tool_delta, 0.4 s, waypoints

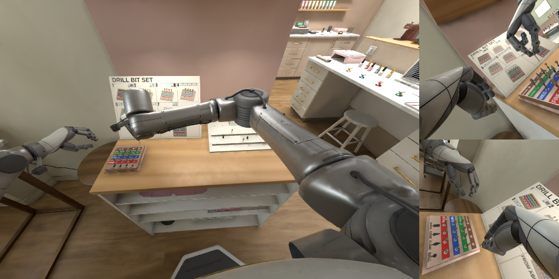R -315 419 435, -5 100 4, -76 -6 65, 0, tips 17 40 135, 18 58 136, 7 47 74, -11 44 66. L -516 443 423, 21 82 53, -30 57 -76, 15, tips 16 -35 134, 24 -66 136, 6 -66 135, -11 -67 131. Base. Head -14 45. Camera 519, 0 71 71, 100 0 0

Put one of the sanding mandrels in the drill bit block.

R510510525499500502500t501506498i501494498m500500500r500500500 L501499500500500500499t500501501i500500500m500500501r500499500 B500500500 E501500
